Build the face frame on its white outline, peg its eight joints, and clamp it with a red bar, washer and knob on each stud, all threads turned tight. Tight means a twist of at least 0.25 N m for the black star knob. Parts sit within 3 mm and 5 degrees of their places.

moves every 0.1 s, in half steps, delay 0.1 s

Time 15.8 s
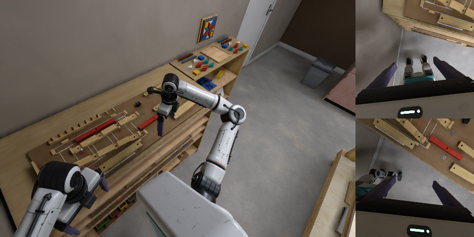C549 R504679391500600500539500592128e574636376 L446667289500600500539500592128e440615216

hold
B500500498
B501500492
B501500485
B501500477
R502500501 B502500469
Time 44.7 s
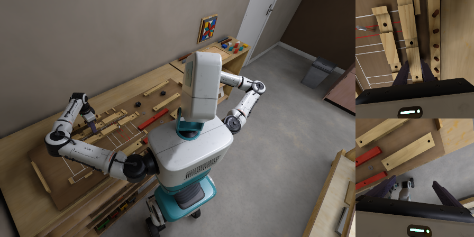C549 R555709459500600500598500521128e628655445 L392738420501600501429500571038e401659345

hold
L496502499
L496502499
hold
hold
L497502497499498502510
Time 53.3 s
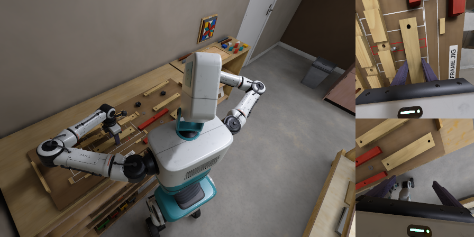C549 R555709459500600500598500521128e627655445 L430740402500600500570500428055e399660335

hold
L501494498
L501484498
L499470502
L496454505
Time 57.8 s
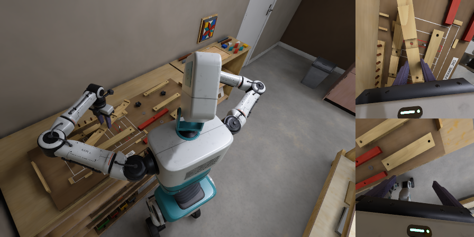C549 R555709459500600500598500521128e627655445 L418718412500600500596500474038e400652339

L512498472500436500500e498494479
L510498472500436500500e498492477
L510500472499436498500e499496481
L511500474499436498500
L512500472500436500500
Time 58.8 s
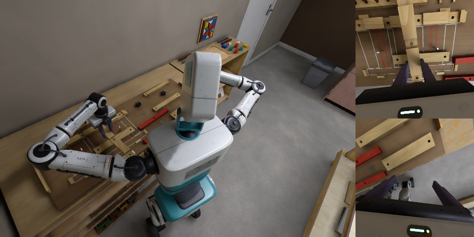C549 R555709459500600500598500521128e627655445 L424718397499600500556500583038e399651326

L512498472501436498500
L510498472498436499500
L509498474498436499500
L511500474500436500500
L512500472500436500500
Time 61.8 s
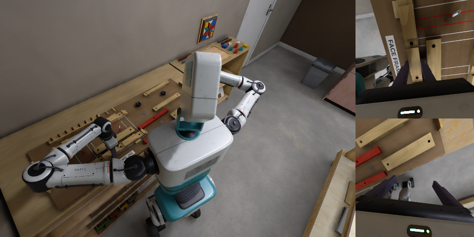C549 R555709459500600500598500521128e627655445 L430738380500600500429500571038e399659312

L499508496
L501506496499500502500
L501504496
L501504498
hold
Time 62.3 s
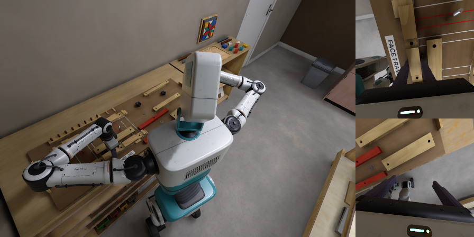C549 R555709459500600500598500521128e627655445 L430740380499600500430500571038e399660313

hold
L501502498498500501510
L501502498498500501509
hold
hold
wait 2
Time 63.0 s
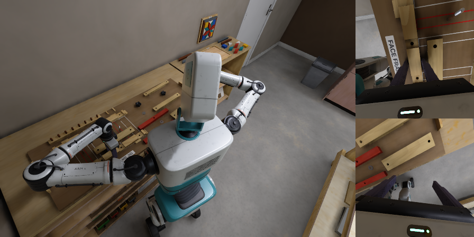C549 R555709459500600500598500521128e627655445 L430740380499600499430500571047e399660314

L500498500
L500488500
L499476502
L499458504
L499444510500500500510e501476502
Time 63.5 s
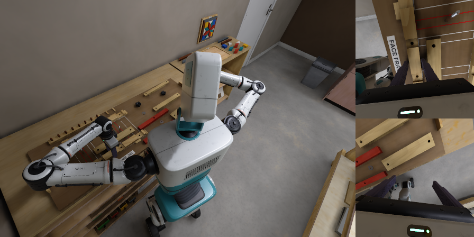C549 R555709459500600500598500521128e627655445 L430735380499600499430500571047e399658313

L498442529
L499450549
L499474572501500498500
L497498584
L499516572
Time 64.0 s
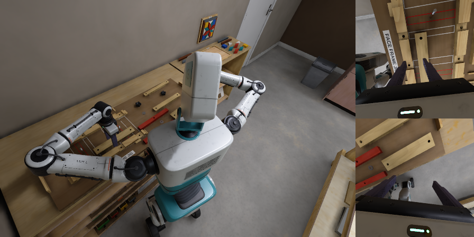C549 R555709459500600500598500521128e627655445 L430725395500600499430501571057e399651328

L498526551502500501500
L498526529
L499522510
L499512502
hold
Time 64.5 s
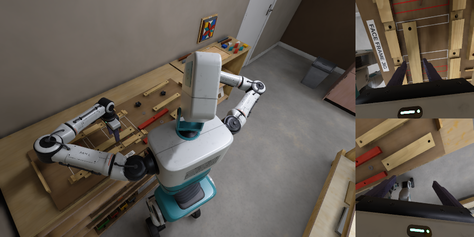C549 R555709459500600500598500521128e627655445 L430730403500600499430500571057e400652335

hold
hold
hold
L499510498e501496498
L499520498501502498500
L500528500
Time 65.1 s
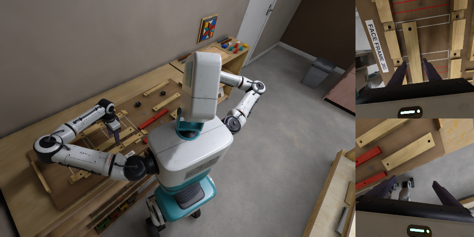C549 R555709459500600500598500521128e627655445 L430732402500600500430500572057e400652335

L500534500500500500500
L500532500
L500522500
L500512500
hold
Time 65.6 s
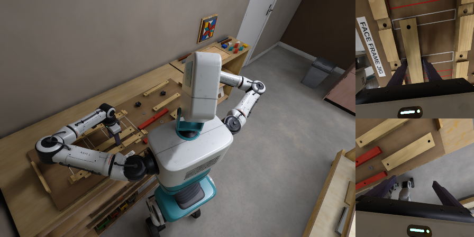C549 R555709459500600500598500521128e627655445 L430739402500600500430500572057e399655336

hold
L500498500500500500460
L500500500500500500460
L500502500500500500460
L500502500500500500460
L500502500500500500490
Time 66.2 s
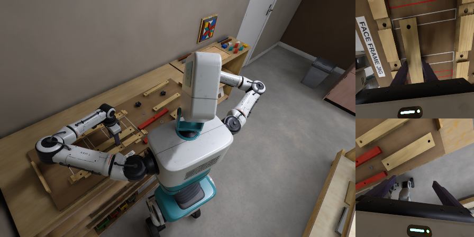C549 R555709459500600500598500521128e627655445 L430739402500600500430500572045e399655336

L500502500500500500490
L500502500500500500490
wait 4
L500490500
L500476500
L499456502
L501440502500504500500
L506438510500514500500
L509446519500526500500e508472517
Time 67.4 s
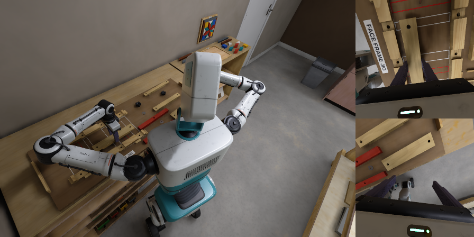C549 R555709459500600500598500521128e627655445 L430731403500600500431500572045e400652334

L515464529500540500500
L521482537500552500500
L522494541500560500500
L523498544500562500500
L525500546500564500500
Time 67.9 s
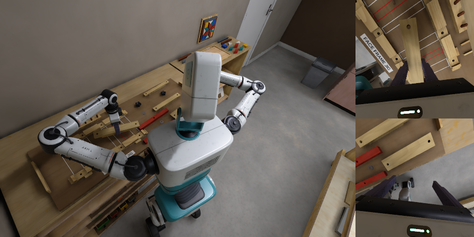C549 R555709459500600500598500521128e627655445 L434722411500600500466500594045e402648343

L525500546502564501500e518496548
L525500546502564501500e518498547
L525500544500564500500e519500545
L523500544500564500500
L523500544502564501500
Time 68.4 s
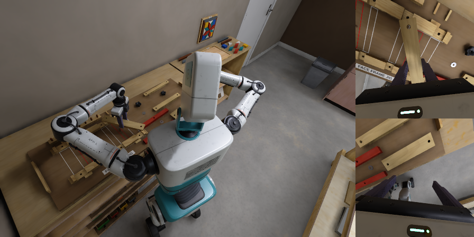C549 R555709459500600500598500521128e627655445 L442722425500600499533501594045e408649360

L520510539502556501500
L516524531500546500500
L513534522500532500500
L506538514502520501500
L503534505
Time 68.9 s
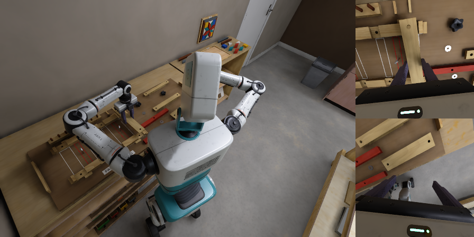C549 R555709460500600500598500521128e627655445 L446728434500600500570500572045e412653368

L500524500
L500512500
hold
L500500500
Le502492501
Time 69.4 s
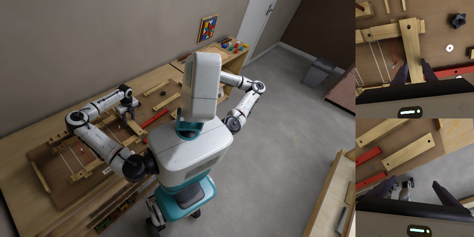C549 R555709459500600500598500521128e627655445 L446733434500600500571500570045e412655368

hold
L500498500
hold
hold
L500506500497500497500
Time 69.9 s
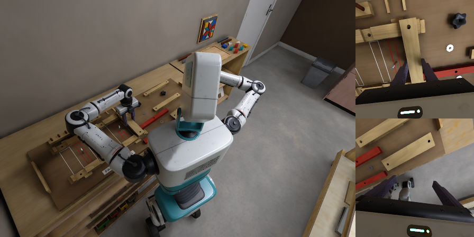C549 R555709459500600500598500521128e627655445 L446733434500600500571500570045e412654368

L499512502495500495500
L499510504500500494500
L496504507505500495500
L495506505509500496500
L498510501513500497500
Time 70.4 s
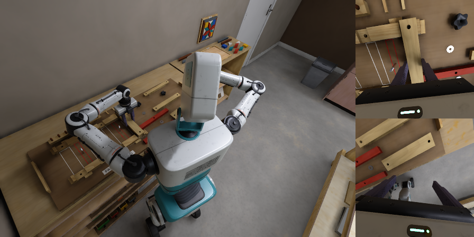C549 R555709459500600500598500521128e627655445 L446735435504600501571497570045e411656368

L499510502511500499500
L500508500506500500500
L501504498
L502502494
L502502494498500499500
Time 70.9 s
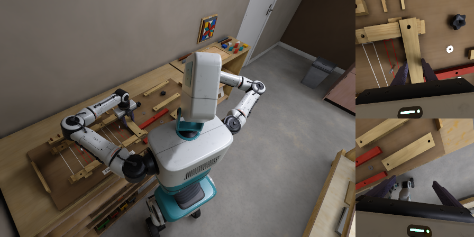C549 R555709459500600500598500521128e627655445 L446737434505600508571491570045e408658363

L499504498496500499500
L495502496
L493502494
L493502496497500503500
L495506496492500508500
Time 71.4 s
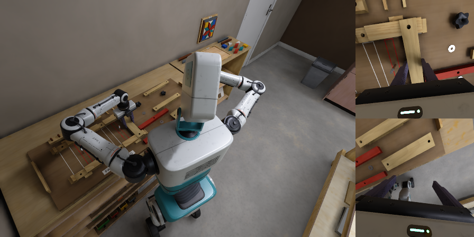C549 R555709459500600500598500521128e627655445 L445737434506600506571491570045e408658363

L494508498491500510500
L496510499492500508500
L498508499
L500506500
hold
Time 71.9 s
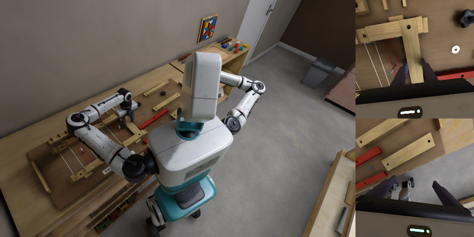C549 R555709459500600500598500521128e627655445 L445739434500600500572500570045e411658368

hold
hold
L500502500500500500510
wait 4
L500500500
R495502503500504500460 L500492500
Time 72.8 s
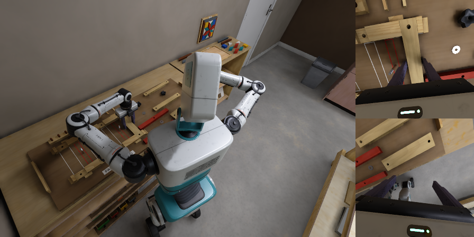C549 R555709459500600500598500521128e627655445 L445740434500600500572500570055e411658368

R485506510500508500460 L500482500
R469514521500518500460 L500466500
R451522534500528500460 L500446500e502468494
R433530546500538500460 L500428500
R421536553500546500460 L500414500
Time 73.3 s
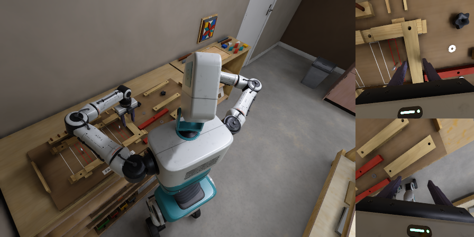C549 R548712464500600500600500508088e621654450 L445732434500600500572500570055e411654367

R413538559502550501460 L496414493
R411538560502552501477e414500532 L491424481
R413540559502552501500e408498526 L484442460
R413540561504550501500 L472462436
R416536556504548501500 L463482415
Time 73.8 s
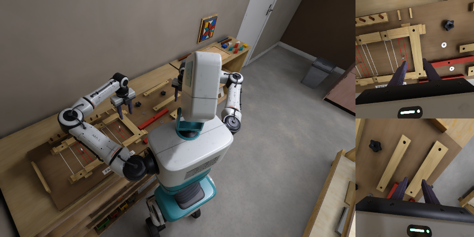C549 R523724481501600499590498457046e591654461 L442710427500600500572500570055e408645357

R426532550501544502500 L457494401e463504403
R444524538501534502500 L455500394e467510393
R461516527504522501500 L455500392e473518387
R479508515504512501500 L457500399
R492502506 L460502410
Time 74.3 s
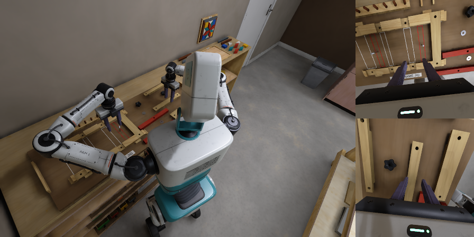C549 R507730492501600500573499432046e575657462 L431708402500600501572499570055e400647333

L469502431
L479500455
L489500474
hold
hold
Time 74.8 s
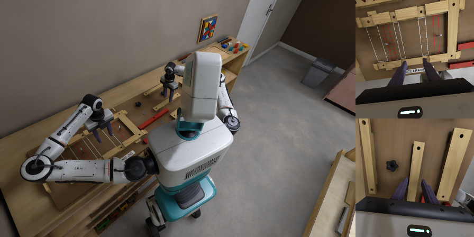C549 R506731492500600500572500430046e575657462 L424709386500600501572500570055e399653315

hold
R498510501
R494520500
R496530499498500499500
R498534499
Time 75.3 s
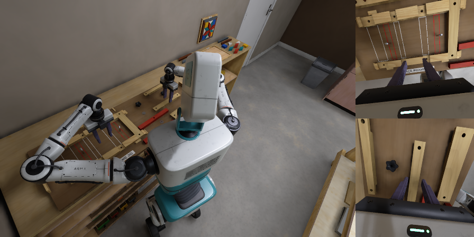C549 R506733492500600500572500430046e574659462 L424709385500600500572500570055e399653316

R499530502
R500522500
R500512500
hold
hold
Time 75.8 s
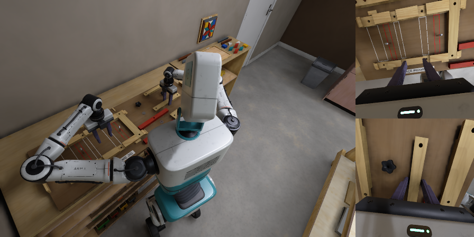C549 R506740492501600500572499430046e573662462 L424709385500600500572500570055e399653316

R500500500500500500460
R500500500500500500460
R500502500500500500460
hold
R500500500500500500465
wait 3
R500490500
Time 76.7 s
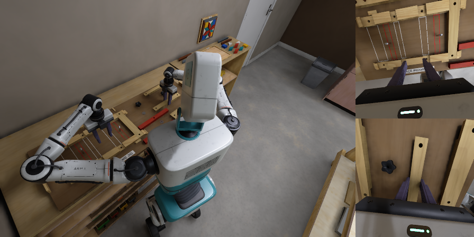C549 R506740493501600500572499430034e573662462 L424709385500600500572500570055e399653316

R500476500
R500454500
R500438500
R500432500
R500434500
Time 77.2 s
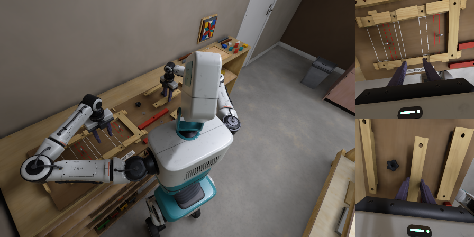C549 R506729493500600500572500430034e574658462 L424709385500600500572500570055e399653316

R498450499
R500470500
R500486500
hold
hold
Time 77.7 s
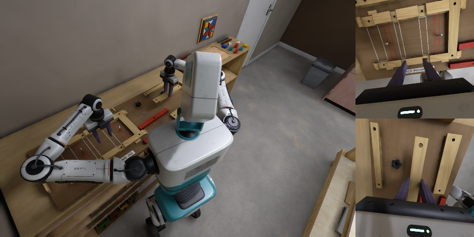C549 R506719492501600500572499430034e573653461 L424709385500600500572500570055e399653316

hold
B500500506
B500500517
B500500530
L499500498 B500500542
R498500499 B500500552
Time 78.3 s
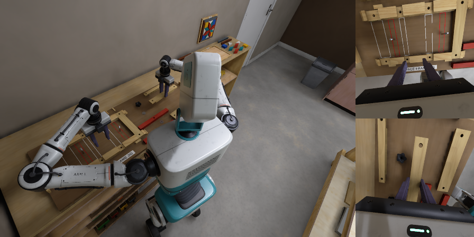C549 R496719490500600500576499435034e568653463 L422709378500600500567500574055e401653309

R498500499 L499500498 B500500560
B500500566
R499500498 L501500498500498500500 B500500571
B500500574
B500500575
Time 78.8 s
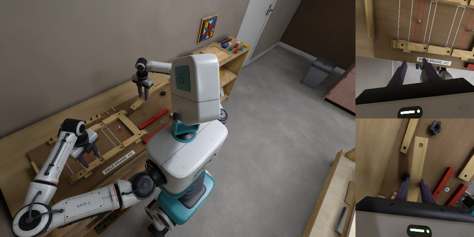C549 R460719476501600500590499456034e538653467 L417709349500600500546500589055e413653278

R500498500499498502500 B500500573
L500500500 B500500569
B500500564
B500500557
B500500548
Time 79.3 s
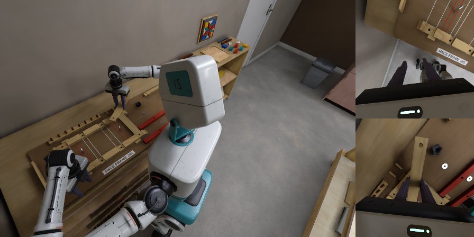C549 R426719449500600500599500484034e500653463 L420709315500600500518500598055e440653243

B500500537
R501500502 L499500502 B500500525
B500500513
R501500504500502500500 L499500504
R501500502
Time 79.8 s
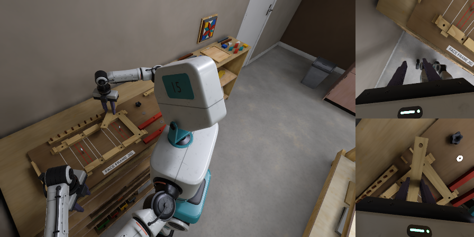C549 R417719440500600500600500493034e490653459 L423709306500600500510500600055e449653236

L500500500500502500500
hold
hold
hold
R500502492500492500500
